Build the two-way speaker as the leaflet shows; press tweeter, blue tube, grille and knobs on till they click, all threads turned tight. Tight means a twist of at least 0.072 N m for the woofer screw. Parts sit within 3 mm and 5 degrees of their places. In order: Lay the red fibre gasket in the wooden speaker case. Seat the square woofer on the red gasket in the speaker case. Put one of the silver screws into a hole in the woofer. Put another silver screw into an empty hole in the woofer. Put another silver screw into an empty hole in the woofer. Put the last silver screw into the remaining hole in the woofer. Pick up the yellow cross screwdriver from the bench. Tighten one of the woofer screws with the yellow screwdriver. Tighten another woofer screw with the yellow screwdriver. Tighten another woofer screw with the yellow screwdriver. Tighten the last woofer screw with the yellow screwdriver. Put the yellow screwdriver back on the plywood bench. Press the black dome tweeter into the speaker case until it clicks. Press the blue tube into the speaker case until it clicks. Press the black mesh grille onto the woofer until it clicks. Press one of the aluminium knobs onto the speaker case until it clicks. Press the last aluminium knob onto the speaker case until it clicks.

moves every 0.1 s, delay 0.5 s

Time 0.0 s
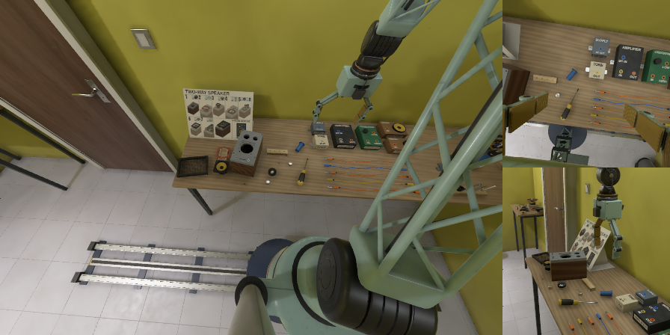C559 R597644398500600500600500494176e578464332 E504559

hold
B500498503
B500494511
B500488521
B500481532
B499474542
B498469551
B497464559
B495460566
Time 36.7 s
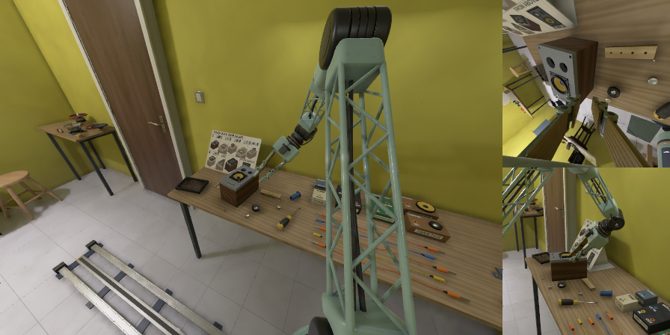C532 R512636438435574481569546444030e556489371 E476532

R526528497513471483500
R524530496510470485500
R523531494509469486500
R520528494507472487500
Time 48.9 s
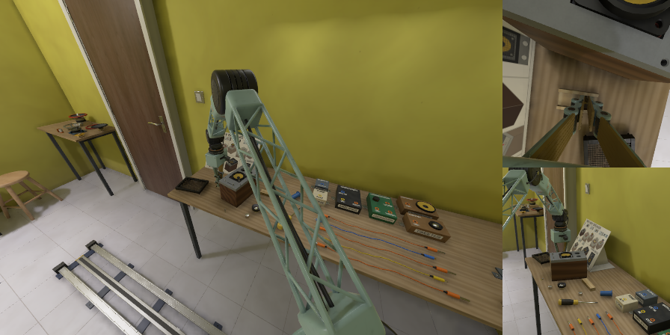C532 R446674472500600499458499409008e485520385 E476532

R486490480501474499500
R486494479500473499500
R485504480499473499500
R487510480498473500500
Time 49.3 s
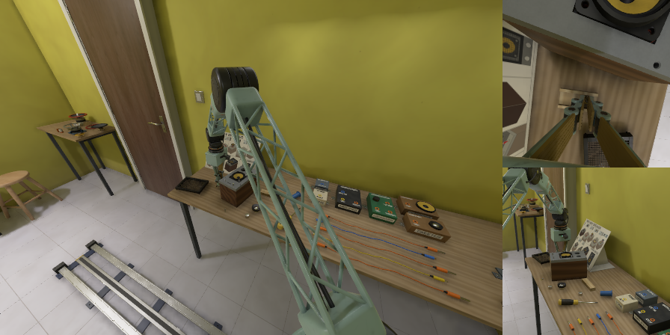C532 R446672472499600500458499409007e486518383 E476532

R488514482498476500500
R490516485499480500500
R494515492499489500500
R498513497
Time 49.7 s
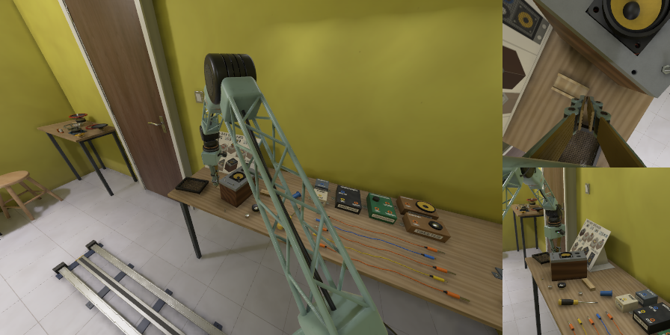C532 R440666464500600502495502400007e483511377 E476532

R500508500
hold
hold
hold
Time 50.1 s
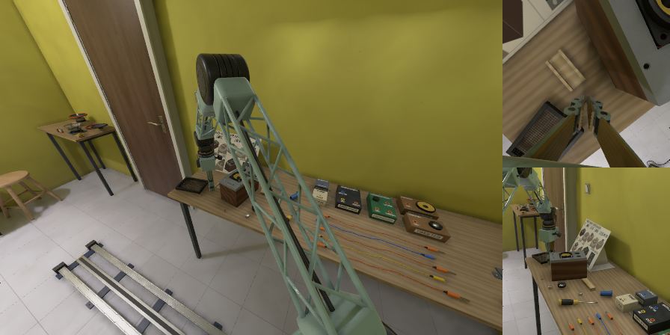C532 R435671456500600501531500405007e478512375 E476532

R500500500500500500511
R499500499500500500520
R493496498500503500500
R488493497500505500500
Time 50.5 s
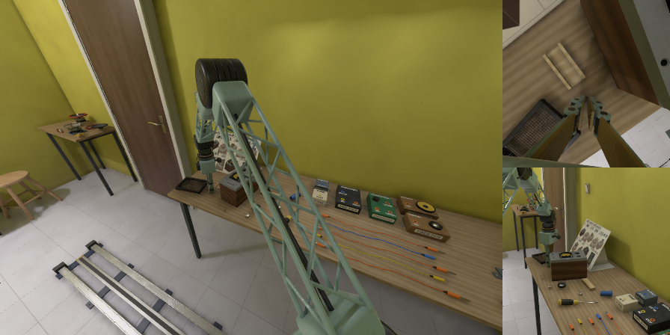C532 R434675455500600500534500406007e477514377 E476532

R491495497500504500500
hold
hold
hold
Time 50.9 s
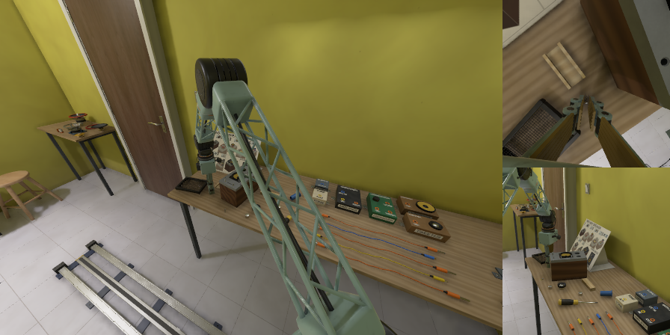C532 R434675455500600500533500406018e477514376 E476532

hold
R500504501500502500488
R500507501500503500500
R500506501500502500500
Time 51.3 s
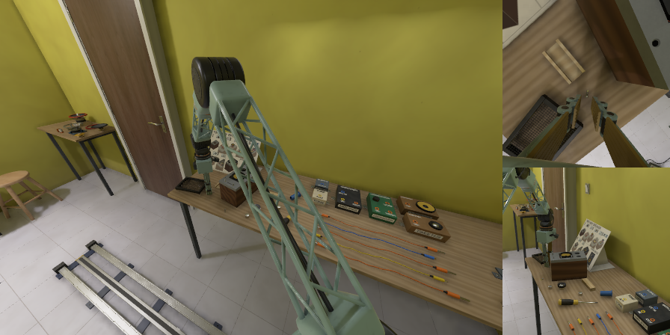C532 R431673454500600500529500404028e476513375 E476532

hold
R500501500500500500484
R500501500
hold
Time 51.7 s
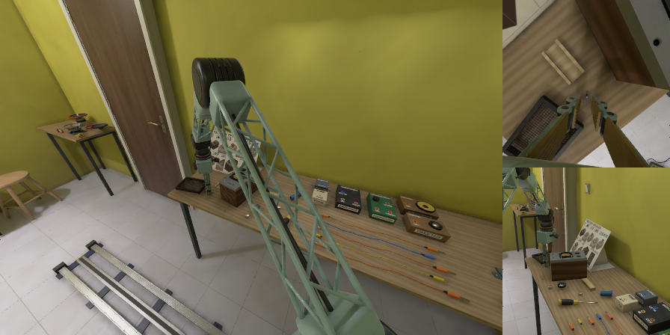C532 R431674454500600500527500404027e476514375 E476532

hold
hold
hold
hold
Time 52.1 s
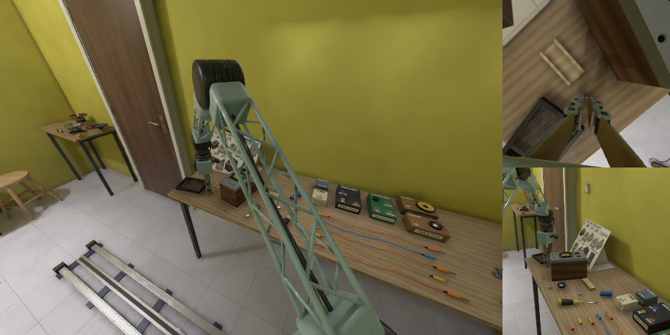C532 R431675455500600500526500403008e475514376 E476532

hold
R500491500
R501479500499501501500
R505467501494502508500
R509463503488502517500
R513459503485501524500
R514457503484500528500
